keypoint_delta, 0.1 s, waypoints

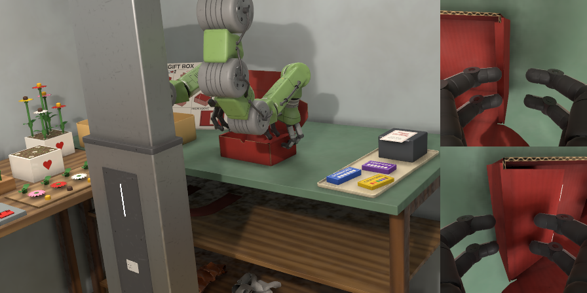R 154 567 1865, -23 94 26, -70 -34 63, 41, tips 18 -27 130, 18 31 131, -18 27 130, -18 -27 131. L -14 551 2014, 4 100 -2, -75 4 66, 26, tips 18 21 130, 18 -21 130, -18 -21 130, -18 21 130. Base. Camera 629, -3 29 96, 100 9 0

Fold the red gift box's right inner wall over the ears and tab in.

R487509512525499478528519475t500501500i500497499m500501501r500500500 L501507499492500505502500497t500500499i500494505m500496503r500500500 B500500500
